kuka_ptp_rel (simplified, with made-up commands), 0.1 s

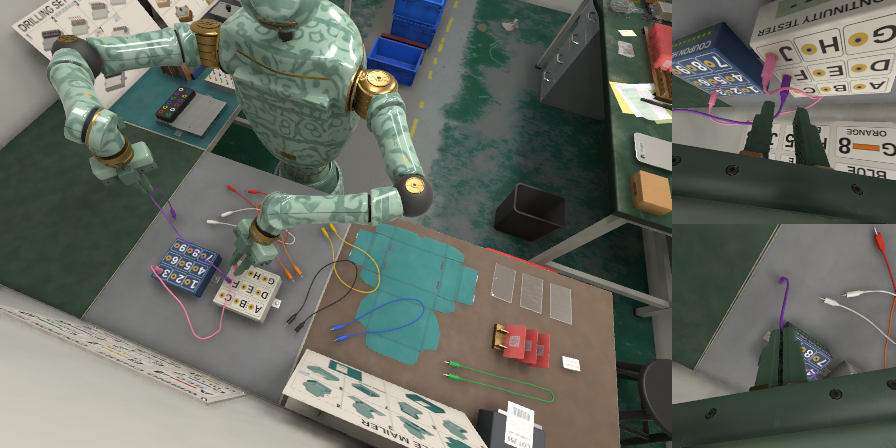R joints 114 41 -89 97 -122 122 -35, 517 -203 208, 0 -1 -100, -77 64 -1, 1. L joints 103 38 -99 108 -139 57 -145, 595 69 122, 56 -39 -73, 57 82 0, 21. Torso joints 255. Base. Camera 760 350 875, -44 -11 -89, -36 93 6

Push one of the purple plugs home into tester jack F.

R: GRIP(0.0)
L: PTP_REL {A1 1.63, A2 2.40, A3 0.17, A4 4.52, A5 0.16, A6 1.78, A7 0.30}
